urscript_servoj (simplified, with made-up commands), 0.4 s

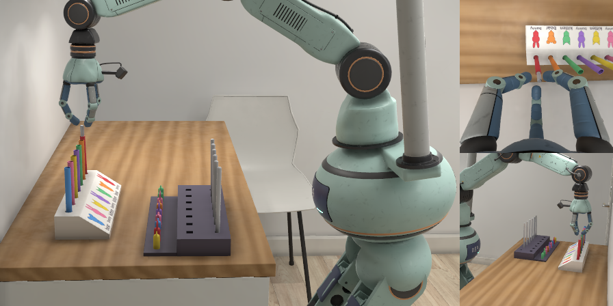R joints 8 44 60 4 68 -69, 625 -79 185, 2 4 -100, 51 86 4, 22, tips 0 -18 146, 18 11 146, -15 9 146. Torso joints 275. Base. Camera 429 1638 558, -9 -96 -26, -100 9 2
servoj([0.1404, 0.7598, 1.0419, 0.0612, 1.1923, -1.2010])
rq_move(216)
set_thumb([0.000, -0.018, 0.146])
set_index([0.018, 0.011, 0.146])
set_middle([-0.015, 0.009, 0.146])
set_torso([0.275])
set_base([0.000, 0.000, 0.0000])

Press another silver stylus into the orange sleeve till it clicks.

servoj([0.1005, 0.5338, 1.3866, 0.0481, 1.0724, -1.1608])
rq_move(202)
set_thumb([0.000, -0.023, 0.146])
set_index([0.019, 0.012, 0.147])
set_middle([-0.020, 0.011, 0.146])
